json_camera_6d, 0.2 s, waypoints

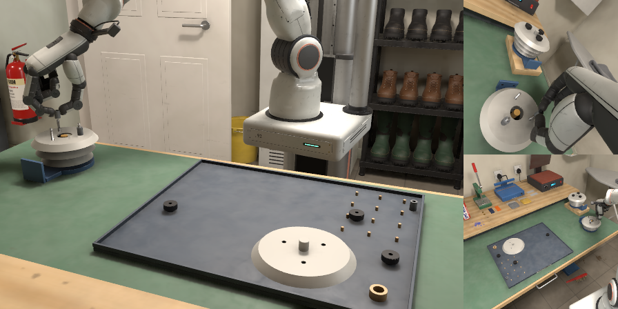R -406 -89 1126, -4 93 36, -87 15 -47, 0, tips 24 51 154, 26 80 156, 9 63 92, -15 59 82, -31 59 74. Base. Camera 1263, 0 -93 -36
{"arm": {"position": [-0.406, -0.089, 1.126], "rotation": [0.492, 0.331, -0.805, -0.870, 0.149, -0.471], "gripper": 0.000, "thumb": [0.024, 0.051, 0.154], "index": [0.026, 0.080, 0.156], "middle": [0.009, 0.063, 0.092], "ring": [-0.015, 0.059, 0.082], "little": [-0.031, 0.059, 0.074]}, "base": [0.000, 0.000, 0.000]}

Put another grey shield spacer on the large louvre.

{"arm": {"position": [-0.406, -0.086, 1.128], "rotation": [0.492, 0.331, -0.805, -0.870, 0.148, -0.471], "gripper": 0.000, "thumb": [0.025, 0.054, 0.153], "index": [0.027, 0.077, 0.155], "middle": [0.009, 0.062, 0.092], "ring": [-0.015, 0.059, 0.082], "little": [-0.030, 0.058, 0.074]}, "base": [0.000, 0.000, 0.000]}
